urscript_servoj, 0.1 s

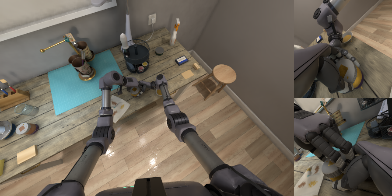R joints 37 -9 46 64 -74 -17, 558 60 41, -48 77 -42, 85 52 -1, 69, tips 16 7 125, 25 93 128, 5 88 126, -12 43 56, -28 41 51. L joints 30 -1 71 -146 90 109, 552 64 75, 0 1 -100, -26 97 1, 66, tips 15 -7 125, 24 -87 125, 5 -89 125, -11 -40 61, -27 -38 56. Torso joints 507. Base. Camera 216 -4 754, 36 -3 -93, -8 -100 0
servoj([0.6481, -0.1613, 0.7949, 1.1109, -1.2940, -0.2938]) # right
rq_move(72) # right
set_thumb([0.016, 0.007, 0.125]) # right
set_index([0.025, 0.093, 0.128]) # right
set_middle([0.005, 0.088, 0.126]) # right
set_ring([-0.012, 0.043, 0.056]) # right
set_little([-0.028, 0.041, 0.051]) # right
servoj([0.5227, -0.0113, 1.2428, -2.5420, 1.5719, 1.9013]) # left
rq_move(80) # left
set_thumb([0.015, -0.007, 0.125]) # left
set_index([0.024, -0.087, 0.125]) # left
set_middle([0.005, -0.089, 0.125]) # left
set_ring([-0.011, -0.040, 0.061]) # left
set_little([-0.027, -0.038, 0.056]) # left
set_torso([0.507])
set_base([0.000, 0.000, 0.0000])

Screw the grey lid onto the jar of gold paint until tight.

servoj([0.6512, -0.1618, 0.7915, 1.1075, -1.2963, -0.2909]) # right
rq_move(112) # right
set_thumb([0.020, 0.046, 0.117]) # right
set_index([0.026, 0.086, 0.128]) # right
set_middle([0.004, 0.068, 0.122]) # right
set_little([-0.027, 0.040, 0.051]) # right
servoj([0.7012, -0.0178, 0.9242, -2.5195, 1.7547, 1.4307]) # left
rq_move(118) # left
set_thumb([0.016, -0.024, 0.124]) # left
set_index([0.023, -0.078, 0.125]) # left
set_middle([0.005, -0.079, 0.124]) # left
set_ring([-0.011, -0.041, 0.058]) # left
set_little([-0.027, -0.038, 0.054]) # left
set_base([0.000, 0.000, 0.0003])
